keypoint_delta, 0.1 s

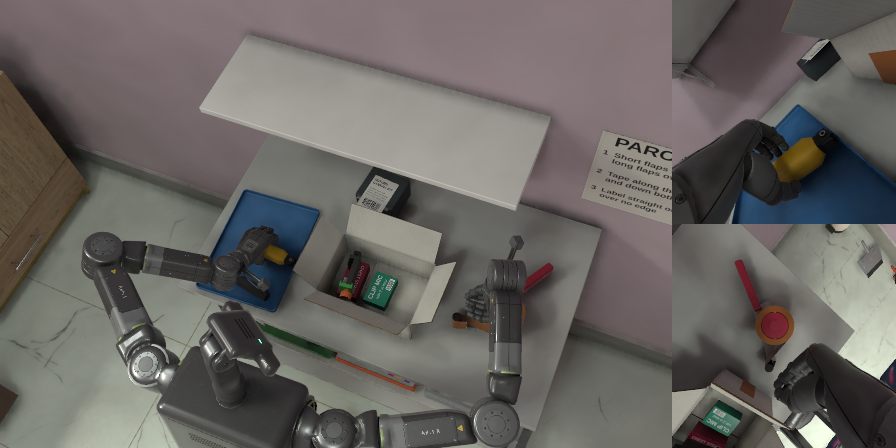R 136 1657 729, -67 67 31, 61 74 -27, 0, tips 15 41 124, 21 51 126, 4 50 125, -12 51 122, -28 53 110. L -403 1821 976, 7 94 33, -49 32 -81, 45, tips 16 -15 125, 21 -77 126, 4 -74 126, -12 -76 122, -28 -77 109. Base. Camera 1856, -10 86 50, 99 11 0

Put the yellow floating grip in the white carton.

R500500500500500500500500500t501504499i500497499m500499500l500500500 L500503500504497507495503493t499497500i500506500m500506500r500505500l500505500 B500500500
